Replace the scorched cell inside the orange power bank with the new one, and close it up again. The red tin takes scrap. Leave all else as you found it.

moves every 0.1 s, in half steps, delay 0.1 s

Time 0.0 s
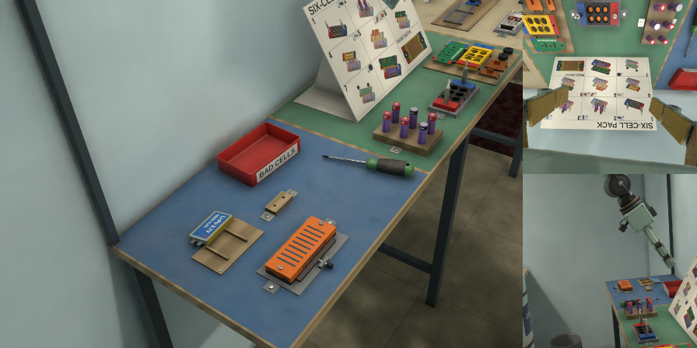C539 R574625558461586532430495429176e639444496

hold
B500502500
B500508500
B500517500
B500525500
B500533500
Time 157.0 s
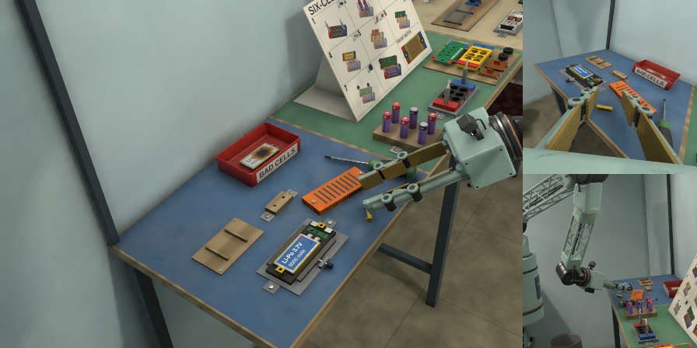C539 R541679451407538501501499600057e619546504

R514510492500506539500
R515510494501506537500
R510508493500504530500
R507506495502502519500
hold
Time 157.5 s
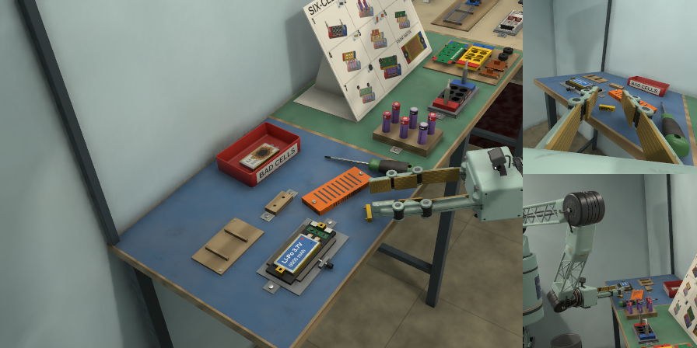C539 R544681449401509505505500600057e631576509

hold
hold
R491514500
R485526500
R487532499
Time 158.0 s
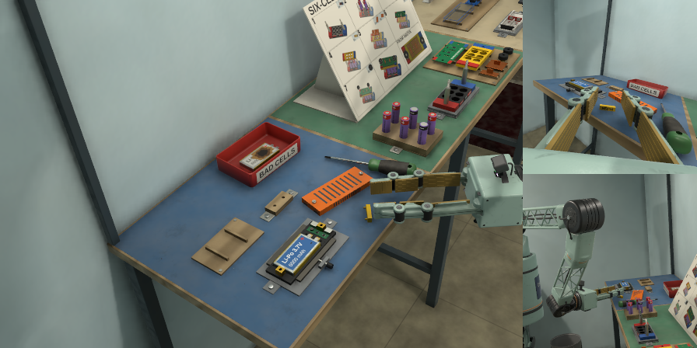C539 R543683449400507505505500600057e629579509

R496526500500500500500
R498516501
hold
R500500500499500498500
R500500500499500498487
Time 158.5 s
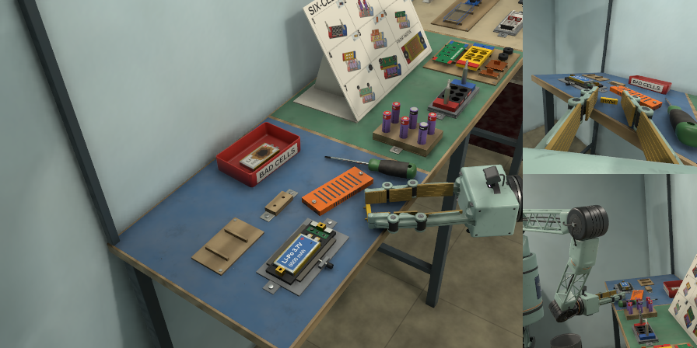C539 R541688449400507505505500600057e627583509

hold
hold
hold
R500500500500500500490
hold
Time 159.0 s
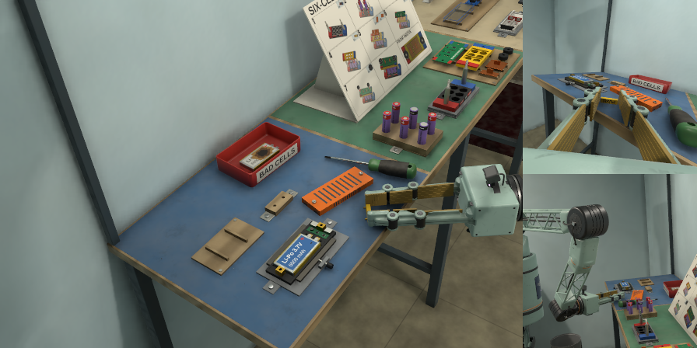C539 R541688449400507505505500600041e627583509

hold
hold
hold
R500500500500500500490
hold
hold
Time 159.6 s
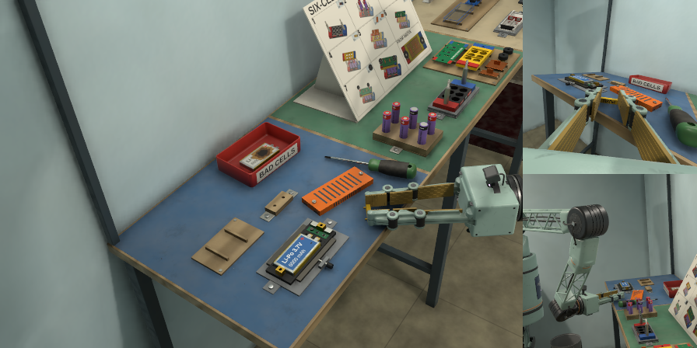C539 R541688449400507505505500600040e627583509

R500490500
R500478500
R500474500
R500476500
R500486500
hold
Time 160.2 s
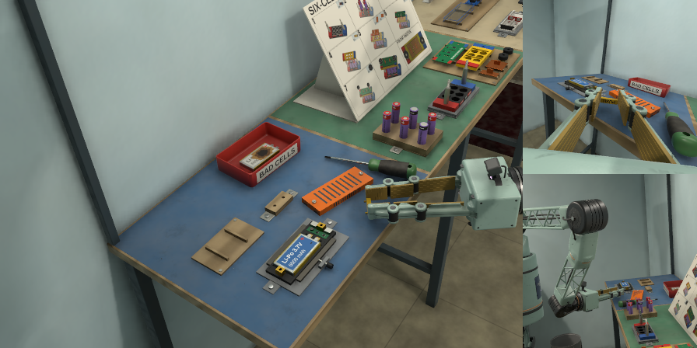C539 R541683449400508505505500600040e627577509

hold
R496492502494500496500
R486484504488500488500
R457478510491496480500
R432480515493490475500
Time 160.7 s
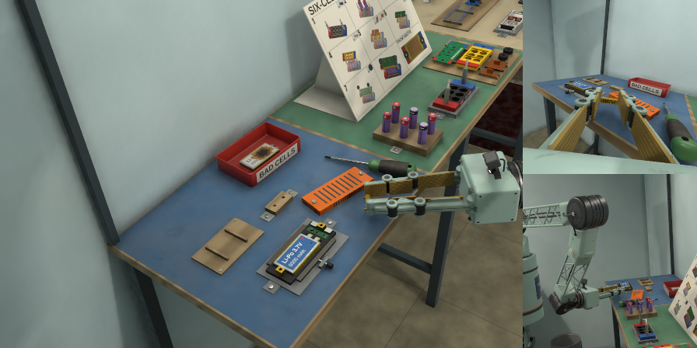C539 R539680450401513505505505600040e619566508

R442484512488496473500
R471490508481506471500
R486494504476512471500
R484496503476512471500
R482496504478514470500
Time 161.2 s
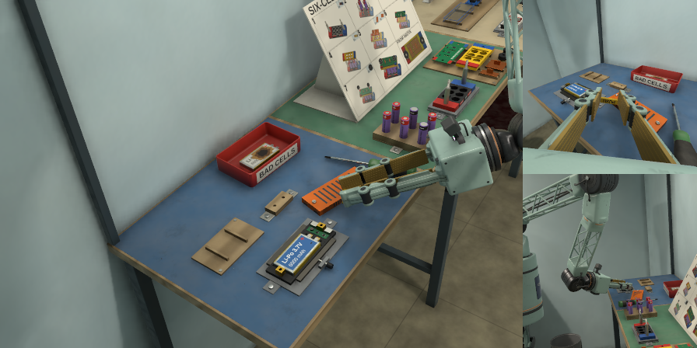C539 R528677452407537501509520598040e598536499

R481496506480516469500
R480496504481516471500
R480494504479518472500
R476496506480522474500
R476496506482524475500
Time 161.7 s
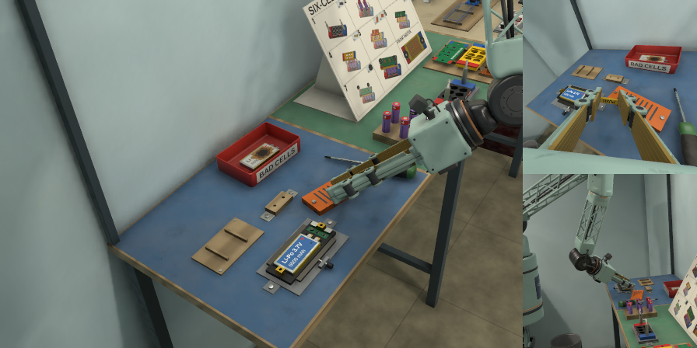C539 R523676454419559504530535589040e578512485

R476496506484526474500
R476496504483526477500
R476498504484528479500
R475498507485530480500
R472498506486532482500
